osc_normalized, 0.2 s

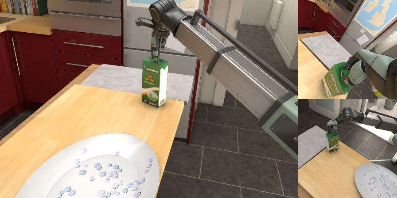R 810 69 237, -1 -1 -100, 85 -53 0, 19, tips 17 28 124, 24 62 125, 6 62 125, -10 43 56. Camera -57 641 612, 74 -47 -48, -52 -86 4

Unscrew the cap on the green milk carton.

[0.002, -0.002, 0.000, 0.006, 0.003, 0.522, 0.92, -0.006, -0.010, 0.006, 0.000, 0.000, 0.000, 0.001, 0.019, 0.006, 0.000, 0.000, 0.000]
